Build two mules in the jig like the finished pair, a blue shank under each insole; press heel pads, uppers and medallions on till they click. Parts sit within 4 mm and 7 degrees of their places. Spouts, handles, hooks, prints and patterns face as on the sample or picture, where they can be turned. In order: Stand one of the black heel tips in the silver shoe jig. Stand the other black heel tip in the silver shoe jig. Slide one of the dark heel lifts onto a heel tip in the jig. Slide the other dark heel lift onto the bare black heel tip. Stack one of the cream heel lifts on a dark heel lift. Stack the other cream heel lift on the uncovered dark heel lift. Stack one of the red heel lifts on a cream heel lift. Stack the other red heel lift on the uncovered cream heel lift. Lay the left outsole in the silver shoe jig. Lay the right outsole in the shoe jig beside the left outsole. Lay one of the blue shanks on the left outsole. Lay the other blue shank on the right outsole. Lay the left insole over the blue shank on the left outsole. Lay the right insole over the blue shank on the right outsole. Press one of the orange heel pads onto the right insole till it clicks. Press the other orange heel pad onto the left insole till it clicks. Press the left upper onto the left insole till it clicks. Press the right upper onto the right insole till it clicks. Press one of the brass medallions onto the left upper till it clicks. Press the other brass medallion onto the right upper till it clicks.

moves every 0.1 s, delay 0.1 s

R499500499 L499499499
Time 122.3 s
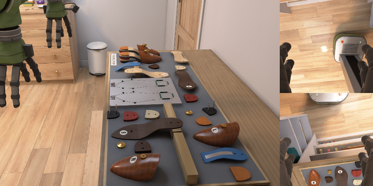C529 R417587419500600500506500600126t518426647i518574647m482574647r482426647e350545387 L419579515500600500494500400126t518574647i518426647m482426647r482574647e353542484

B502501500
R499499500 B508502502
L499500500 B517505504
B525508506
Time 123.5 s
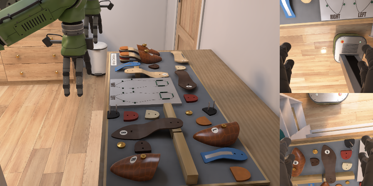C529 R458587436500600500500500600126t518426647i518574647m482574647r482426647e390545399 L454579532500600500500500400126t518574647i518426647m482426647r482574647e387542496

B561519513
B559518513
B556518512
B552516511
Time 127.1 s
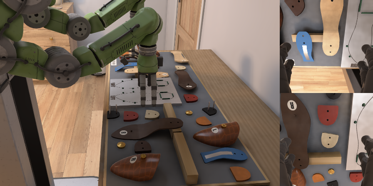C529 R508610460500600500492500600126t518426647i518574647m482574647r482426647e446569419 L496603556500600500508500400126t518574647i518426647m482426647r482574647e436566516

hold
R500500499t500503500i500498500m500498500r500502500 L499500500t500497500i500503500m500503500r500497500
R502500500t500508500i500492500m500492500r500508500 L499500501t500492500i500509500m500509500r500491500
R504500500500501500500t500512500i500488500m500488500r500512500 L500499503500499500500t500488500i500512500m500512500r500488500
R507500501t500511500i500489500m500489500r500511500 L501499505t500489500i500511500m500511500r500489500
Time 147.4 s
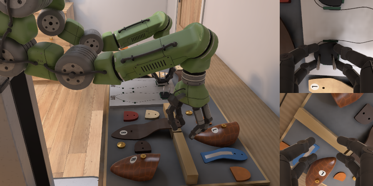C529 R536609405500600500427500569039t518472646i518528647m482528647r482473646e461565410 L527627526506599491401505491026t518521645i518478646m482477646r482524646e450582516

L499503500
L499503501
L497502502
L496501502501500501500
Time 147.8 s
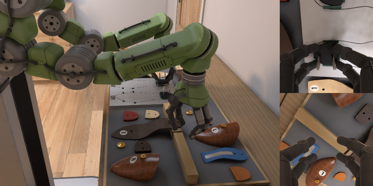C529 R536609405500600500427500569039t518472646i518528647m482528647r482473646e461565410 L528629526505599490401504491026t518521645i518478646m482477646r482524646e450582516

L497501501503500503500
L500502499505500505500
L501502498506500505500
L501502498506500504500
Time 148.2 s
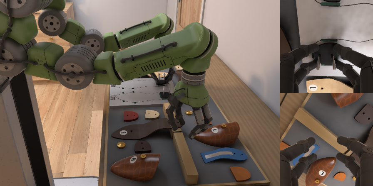C529 R536609405500600500427500569039t518472646i518528647m482528647r482473646e461565410 L527629527501600494400501491026t518521645i518478646m482477646r482524646e452581515

hold
hold
hold
hold
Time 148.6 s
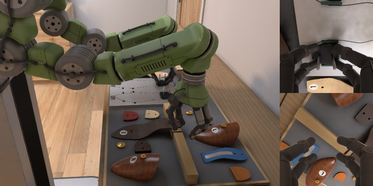C529 R536609405500600500427500568039t518472646i518528647m482528647r482473646e461565410 L527630526498600500400498491026t518521645i518478646m482477646r482524646e454581515

R496499501
R490500504500499500500 Lt500499499i500505498m500506498r500493498
R477505509500497500500 Lt500504501i500499500m500499500r500499500
R463512514500496499500 Lt500507501i500494501m500495501r500504501
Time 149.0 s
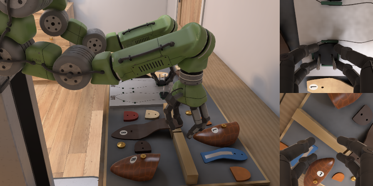C529 R533609406500600500426500568039t518472646i518528647m482528647r482473646e459565410 L527630526498600499400498491026t518521645i518479646m482478646r482524646e454581515

R451523519500495500500 Li500493501m500494501r500504501
R446531521500494500500 Lt500505501r500504501
R450535519500494501500 L499496500t500507500i500492500m500493500r500511500
R460533515501496501500 L499490500t500507500i500493500m500493500r500513500
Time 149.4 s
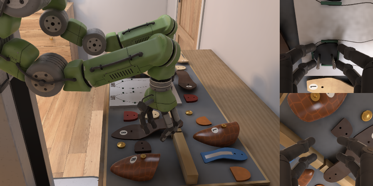C529 R513620414501600500421501562039t518472646i518528647m482528647r482473646e440571412 L527630527498600499400498491039t518528646i518472646m482472646r482526646e454581515

R475523509501497501500e481507499 L500477500t500505500r500508500e505494501
R488513504 L500466501r500502500
R496505501e497509500 L497460506500499500500m500499500
Re499510499 L490461513500498501500r500498500e497470504
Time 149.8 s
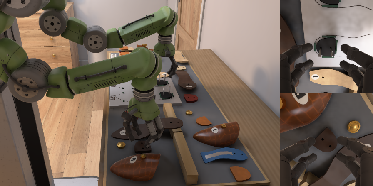C529 R504628417500600500419500559039t518472646i518528647m482528647r482473646e429575412 L527620527498600499400498491051t518534646i518466646m482466646r482535646e455578515

Re501505500 L481468526500497501500e488470506
L473476537500496500500
L468488545500495500500
R499500500 L466496549500494500500
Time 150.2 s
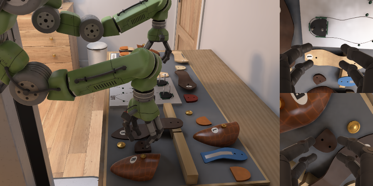C529 R504628417500600500419499559039t518472646i518528647m482528647r482473646e429578412 L519607539498600499401498486052t518534646i518466646m482466646r482534646e450567517

L465499550500494500500
L464500550501494500500
L463501549501495500500
L462501548501495500500
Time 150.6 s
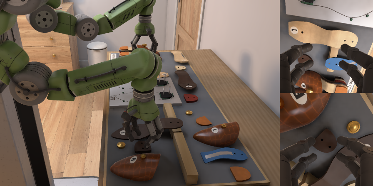C529 R504628417499600500419499559039t518472646i518528647m482528647r482473646e429578412 L504607559499600499403499478052t518534646i518466646m482466646r482534646e443568520

L461501547501494500500
L460502546501494500500
L458503543501494500500
L456503539501494500500
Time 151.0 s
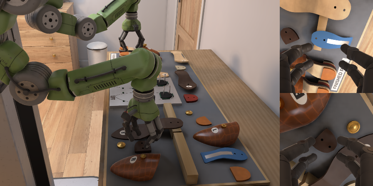C529 R504628417500600500419499559039t518472646i518528647m482528647r482473646e429578412 L488608578500600499405499470052t518534646i518466646m482466646r482534646e440569524

L456502529501495500500
L460502518501496500500
L472502508
L485501503
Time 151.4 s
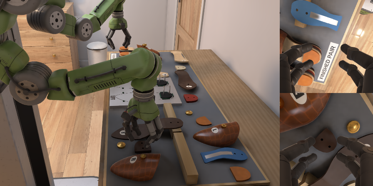C529 R504628417500600500419499559039t518472646i518528647m482528647r482473646e429578412 L471609589501600499407500463052t518534646i518466646m482466646r482534646e436570526

L494500501501499501500
hold
hold
hold
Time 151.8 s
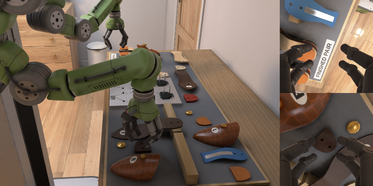C529 R504628417500600500419499559039t518472646i518528647m482528647r482473646e429578412 L469609590500600500407500463052t518534646i518466646m482466646r482534646e434571525

hold
hold
R499500499
hold
R500500499
R500500499
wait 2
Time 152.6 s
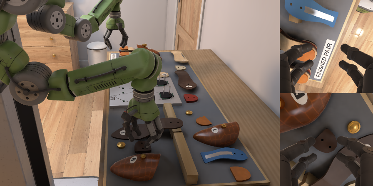C529 R504629417500600500419499559039t518472646i518528647m482528647r482473646e429578412 L469609590500600500407500463052t518534646i518466646m482466646r482534646e435571525

R499506499
R499512499
R499512499
R500508500
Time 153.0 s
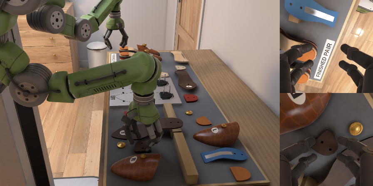C529 R504632417499600500419499559039t518472646i518528647m482528647r482473646e428579412 L469609590500600500407500463052t518534646i518466646m482466646r482534646e435571525

R500504500
hold
R499500499
Rt500502500i500497500m500497500r500502500
Rt500508500i500491500m500491500r500508500
Rt500512500i500488500m500488500r500511500
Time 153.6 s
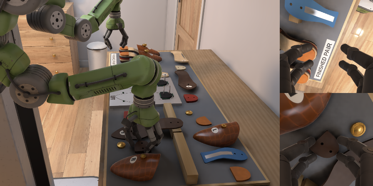C529 R504633417500600500419499559038t518473646i518527647m482527647r482473646e428580412 L469609590500600500407500463052t518534646i518466646m482466646r482534646e435571525

Rt500503500i500498500m500494500r500502500
Rt500502498i500494497m500495497r500504498
Rt500502497i500492496m500493496r500506497
Rt500503498m500494497
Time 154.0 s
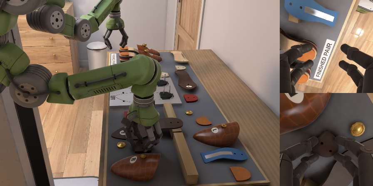C529 R504633417500600500419500559028t518478646i518522646m482521646r482477646e428580412 L469609590500600500407500463052t518534646i518466646m482466646r482534646e435571525

Rt500506499i500490498m500490498r500511498
Rt500507499i500488497m500489497r500512497
Rt500508499i500487497m500488497r500513497
Rt500508498i500485496m500486496r500515496
hold
R499500499
R499498500
R501490503500503500500
R504481510500506500500
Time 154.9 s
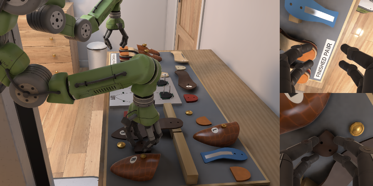C529 R504632417499600500420499559026t519479646i518521647m482520647r482477647e428580412 L469609590500600500407500463052t518534646i518466646m482466646r482534646e435571525

R508473523500514500500
R512468536500521500500
R516469547500527500500
R518472554501531500500
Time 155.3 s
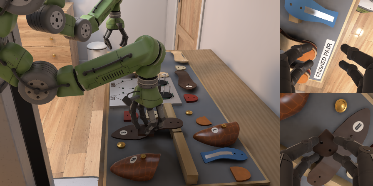C529 R508621428500600500435500576026t519479646i518521647m482520647r482477647e434577412 L469609590500600500407500463052t518534646i518466646m482466646r482534646e435571525

R519480556501533500500
R519488556501533500500
R518495556501533500500
R518498556501532500500
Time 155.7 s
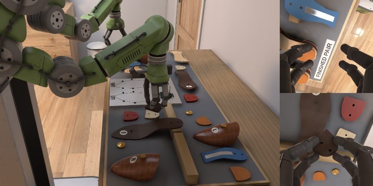C529 R515614449500600500471500596026t519479646i518521647m482520647r482477647e449576419 L469609590500600500407500463052t518534646i518466646m482466646r482534646e435571525

R518499556501533500500
R519499555501533500500
R518499555501533499500
R518500553501532499500
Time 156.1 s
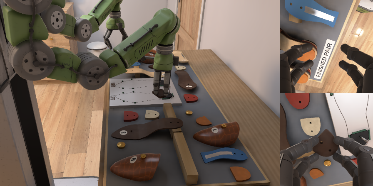C529 R524614476499600499524501597026t519479646i518521647m482520647r482477647e463577432 L469609590500600500407500463052t518534646i518466646m482466646r482534646e434571525

R516502547501528499500
R514503539502523499500
R509504525502515499500
R504503511501508499500
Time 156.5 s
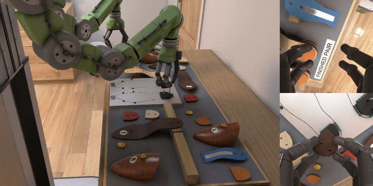C529 R530615495499600500558500581026t519479646i518521647m482520647r482477647e474576446 L469610590500600500407500463052t518534646i518466646m482466646r482534646e434571525

R501502502501503499500
hold
hold
hold
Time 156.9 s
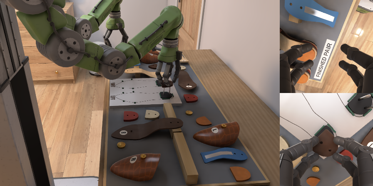C529 R530615497500600501562499579026t519479646i518521647m482520647r482477647e475576448 L469609590500600500407500463052t518534646i518466646m482466646r482534646e434571525

R500501499
R500503499500501500500
R500504499
R499504498
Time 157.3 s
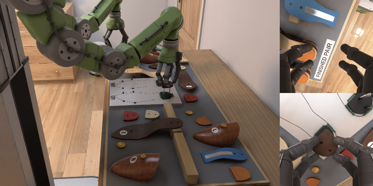C529 R531616497500600501562499578026t519479646i518521647m482520647r482477647e475577448 L469609590500600500407500463052t518534646i518466646m482466646r482534646e434571525

R499503498
R499503499
hold
R499500499
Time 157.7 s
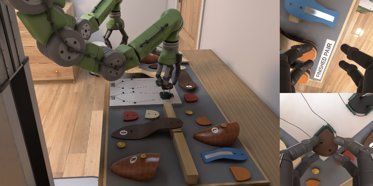C529 R531618497500600501562499578026t519479646i518521647m482520647r482477647e475577447 L469609590500600500407500463052t518534646i518466646m482466646r482534646e434571525

hold
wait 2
R499506499
R499513499
R499516499
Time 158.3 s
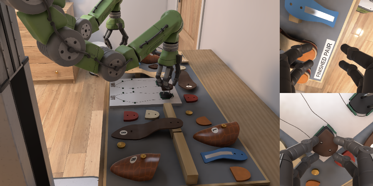C529 R531620497500600501562500578026t519479646i518521647m482520647r482477647e475578447 L469609590500600500407500463052t518534646i518466646m482466646r482534646e434571525

R499515499
R499513499
R499510499i500486495r500514495
R499506499t499505498i500491497m500492497r500510496
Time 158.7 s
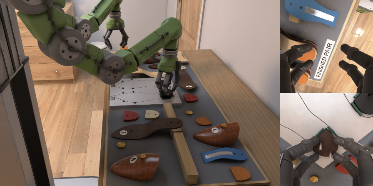C529 R531626497500600501562500578026t519479646i518521647m482520647r482477647e474580447 L469609590500600500407500463052t518534646i518466646m482466646r482534646e434571525

R499503499t499498500i500499499m500501499r500502499
R500501499t499494501i500505500m500506500r500496500
Rt499493501i500506500m500508500r500496500
Ri500506501r500495500
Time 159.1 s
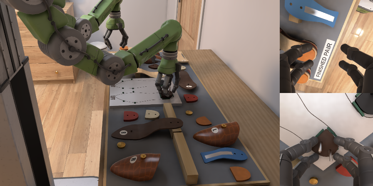C529 R531628497500600501562499578030t519476647i518523646m482522646r482476647e474581446 L469609590500600500407500463052t518534646i518466646m482466646r482534646e434571525

Rt500496500i500503500m500503500r500497500
R499499499t500496500i500502500m500502500r500498500
R499494499t500491500i500507500m500507501r500493500 L502499498500501500500
R499486498t500491500i500510500m500510500r500490500 L507499497500502500500
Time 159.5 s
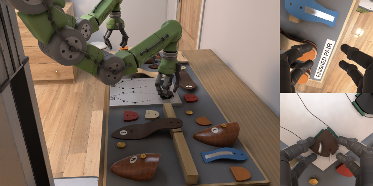C529 R531628497500600501562499578041t519470647i518528647m482528646r482472647e474581446 L469609590500600500407500463052t518534646i518466646m482466646r482534646e434571525

R500474495500501500500i500509500 L519499496500505500500
R501464488500502500500e503494500 L532499494500508500500e512494507
R503460474500506500500e504498499 L545500492500511499500e517493510
R505462459500510501500 L553503491500513499500
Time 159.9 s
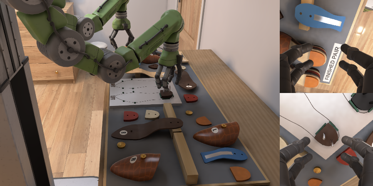C529 R531616493501600501564499577058t519462647i518537647m482537646r482463647e475579446 L479610589499600500404499471052t518534646i518466646m482466646r482534646e437570527

R506473445500514501500 L556510490500514499500
R506483434499516501500 L557519489500514499500
R507492432499517500500 L556528489500514499500
R507499434499516500500 L554534490501514499500
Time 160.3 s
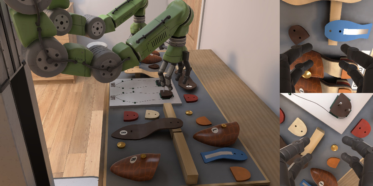C529 R534606471500600501578499563059t519462647i518537647m482537646r482463647e473573436 L502615585499600499400499490052t518534646i518466646m482466646r482534646e448570532

R507501434499516501500 L546534493501512499500
R508501434499517501500 L535530495501509499500
R508501434499517500500 L519519496
R507502434499516500500 L507510497500502498500
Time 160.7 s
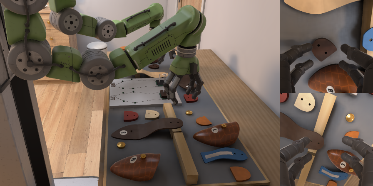C529 R538607444500600501590499543059t519462647i518537647m482537646r482463647e469572424 L520629583498600499400498505052t518534646i518466646m482466646r482534646e459573536

R506503434499516500500 L501503498
R506503435499516500500
R506503441499514500500
R506503450499512501500
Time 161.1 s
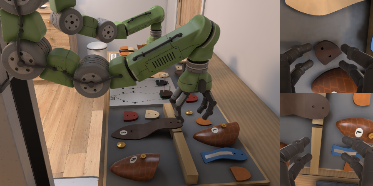C529 R542608418500600501598499521059t519462647i518537647m482537646r482463647e469573415 L521630582500600499400500506052t518534646i518466646m482466646r482534646e460574536

R504502467499508500500
R501500482499505500500
R500499493
hold
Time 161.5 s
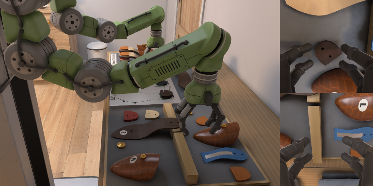C529 R543609406500600501599500511059t519462647i518537647m482537646r482463647e471574410 L521631582500600499400500506052t518534646i518466646m482466646r482534646e460574536

L499499500
hold
L499500500
L499505499
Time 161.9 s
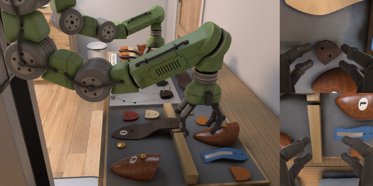C529 R544609405500600500599500511059t519462647i518537647m482537646r482463647e472574410 L521631582500600499400500506052t518534646i518466646m482466646r482534646e460574536

L499510499501500500500
L499511499
L499508500
hold
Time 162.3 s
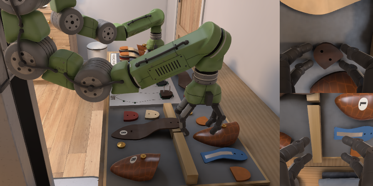C529 R544609405500600500599500511059t519462647i518537647m482537646r482463647e472574410 L521634582500600500400500506052t518534646i518466646m482466646r482534646e460576536

hold
hold
Lt500497500i500502500m500502500r500498500
Lt500492500i500508500m500508500r500492500
Lt500488500i500512500m500512500r500488500
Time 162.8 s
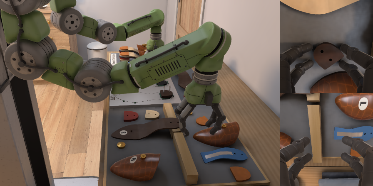C529 R543609405500600500599500511059t519462647i518537647m482537646r482463647e472574410 L521634582500600500400500506050t518532646i518466646m482467646r482534646e460576536

Lt500488500m500512500
Lt500501500i500512500m500499500r500488500
Lt500496498i500502499m500504498r500499499
Lt500493497i500506498m500510497r500495498
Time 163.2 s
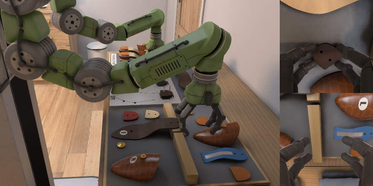C529 R543609405500600500599500511059t519462647i518537647m482537646r482463647e472574410 L521634583500600500400500506037t519526647i518473647m482473647r482525647e460576536

Lt500489497i500510496m500515496r500491496
Li500511497m500513497r500490497
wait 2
L498500498t499493498i500508498m500510497r500493498
L499496495500498500500t499494499i500507499m500509498r500494499
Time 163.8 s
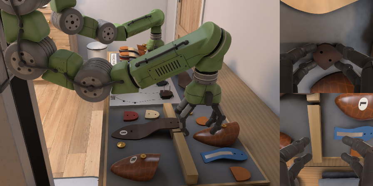C529 R543609405500600500599500511059t519462647i518537647m482537646r482463647e472574410 L521634583500600500400500506034t519525646i518474646m482474646r482524646e460576536

L500488486500494500500t499495499i500506499m500508498r500495499
L502478474500488500500i500505499m500507499r500496499
L503470458500480500500i500504499r500496499
L504466446500474500500t500495499m500506499
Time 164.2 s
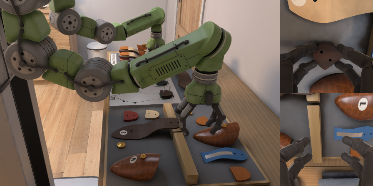C529 R544609406500600500599500511059t519462647i518537647m482537646r482463647e472574410 L522630577500600500400500497035t518525647i518474646m482474646r482525646e458575533

L505468439500471500500r500497499
L505473437500470500500i500504499
L506482437499470500500
L506490438499470500500
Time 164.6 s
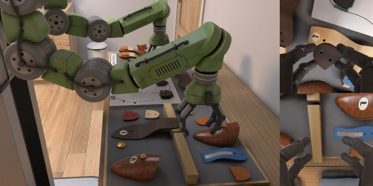C529 R543609405500600500599500511059t519462647i518537647m482537646r482463647e472574410 L524618554500600502409501459036t519525647i518474646m482474646r482525646e454569522

L505498444499473500500e497494484
L504502453499477500500e498498487
L502505468499484500500
L501504483499491500500
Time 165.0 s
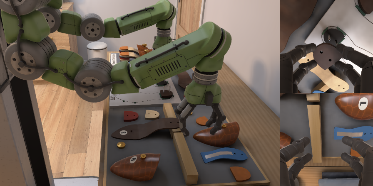C529 R544609405500600500599500511059t519462647i518537647m482537646r482463647e472574410 L527616531500600502430501428036t519525647i518474646m482474646r482525646e452566515

L499503494
hold
hold
hold
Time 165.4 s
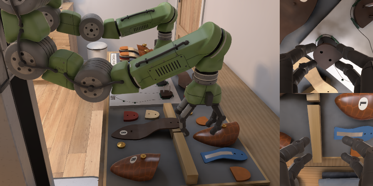C529 R544609405500600500599500511059t519462647i518537647m482537646r482463647e472574410 L527617526500600501436501423036t519525647i518474646m482474646r482525646e452566514

L500500500499499500500
L500502500499499501500
L499504500
L499505501
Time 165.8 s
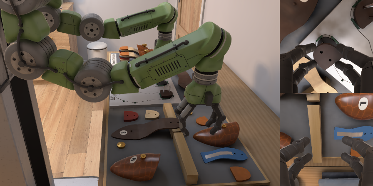C529 R543609405500600500599500511059t519462647i518537647m482537646r482463647e472574410 L528618526499600500437500422036t519525647i518474646m482474646r482525646e452566514

L499504500
L499503500
L498502500
hold
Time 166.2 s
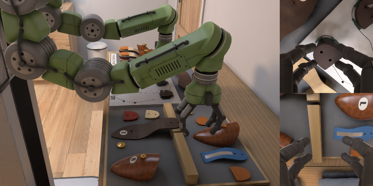C529 R544609405500600500599500511059t519462647i518537647m482537646r482463647e472574410 L528620526499600500437499422036t519525647i518474646m482474646r482525646e453566515

hold
L499499500500499500500
hold
hold
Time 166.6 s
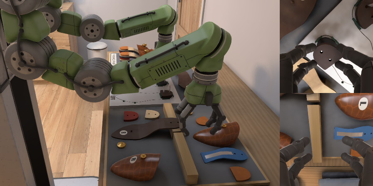C529 R544609405500600500599500511059t519462647i518537647m482537646r482463647e472574410 L527620526499600500438499422036t519525647i518474646m482474646r482525646e452566515

L499506500
L499513500
L499516500
L499515500
